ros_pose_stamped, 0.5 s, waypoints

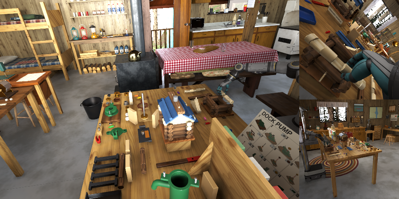R 284 -477 924, 0 0 -100, 100 1 0, 22, tips 12 21 104, 17 55 105, 3 56 105. Base. Camera 939 586 1545, -7 -87 -49, -99 12 -6
pose: {position: {x: 0.2841, y: -0.4774, z: 0.9238}, orientation: {x: -0.704, y: -0.710, z: -0.001, w: 0.003}}
gripper: {position: 0.0218}
thumb: {thumb_x: 0.0123, thumb_y: 0.0209, thumb_z: 0.1044}
index: {index_x: 0.0169, index_y: 0.0548, index_z: 0.1054}
middle: {middle_x: 0.0032, middle_y: 0.0557, middle_z: 0.1049}
base: {forward: 0.0000, left: 0.0000, turn_left: 0.000}

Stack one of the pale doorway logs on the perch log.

pose: {position: {x: 0.2839, y: -0.4794, z: 0.9098}, orientation: {x: -0.709, y: -0.705, z: -0.003, w: 0.001}}
gripper: {position: 0.0070}
thumb: {thumb_x: 0.0146, thumb_y: 0.0400, thumb_z: 0.0988}
index: {index_x: 0.0167, index_y: 0.0411, index_z: 0.1006}
middle: {middle_x: 0.0036, middle_y: 0.0509, middle_z: 0.1031}
